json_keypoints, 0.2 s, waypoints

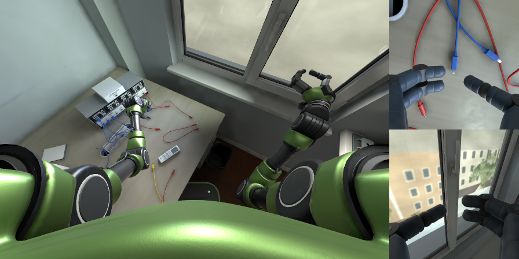R 539 -437 1277, 99 9 14, -8 99 -10, 21, tips 0 -19 130, 12 19 131, -12 18 131. L 661 359 810, 6 15 -99, 94 -34 0, 25, tips 0 22 129, 12 -20 130, -12 -20 130. Base. Head 0 62. Camera 98 0 1620, 47 0 -88, 0 -100 0
{"right": {"points": [420.6, -447.6, 1260.3, 540.5, -456.9, 1278.9, 537.4, -416.6, 1274.7], "thumb": [0.0, -19.3, 129.6], "index": [11.5, 18.5, 130.7], "middle": [-11.5, 18.4, 130.7]}, "left": {"points": [654.4, 341.7, 928.0, 682.2, 351.7, 809.6, 640.0, 367.0, 809.5], "thumb": [0.0, 21.9, 129.4], "index": [11.5, -19.9, 130.2], "middle": [-11.5, -20.3, 130.5]}, "base": [0.0, 0.0, 0.000], "head": [-0.001, 1.081]}

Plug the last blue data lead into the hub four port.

{"right": {"points": [420.8, -447.6, 1260.2, 540.8, -456.7, 1278.7, 537.7, -416.7, 1274.6], "thumb": [0.0, -18.7, 129.0], "index": [11.5, 18.6, 130.7], "middle": [-11.5, 18.5, 130.6]}, "left": {"points": [654.3, 340.6, 899.2, 682.2, 350.6, 780.7, 639.7, 366.1, 780.7], "thumb": [0.0, 21.9, 129.3], "index": [11.5, -20.1, 130.2], "middle": [-11.5, -20.4, 130.4]}, "head": [-0.002, 1.081]}
